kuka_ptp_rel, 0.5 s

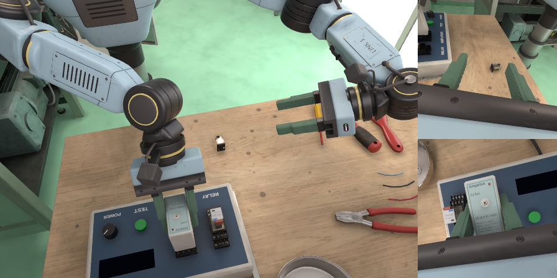R joints 95 -15 -114 43 -97 61 65, 626 94 1028, 53 0 -85, 0 -100 -1, 38. L joints 74 47 -74 43 -35 112 -108, 477 331 1080, -32 -88 -36, -93 36 -5, 62. Torso joints 346. Camera 835 123 1487, -63 10 -77, 20 98 -4

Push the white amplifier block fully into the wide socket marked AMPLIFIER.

R: PTP_REL {A1 0.66, A2 0.82, A3 -0.02, A4 1.96, A5 -0.27, A6 0.15, A7 1.11}
R: GRIP(27.7)
L: PTP_REL {A1 -0.12, A2 0.37, A3 0.05, A4 0.72, A5 0.10, A6 -0.31, A7 0.15}
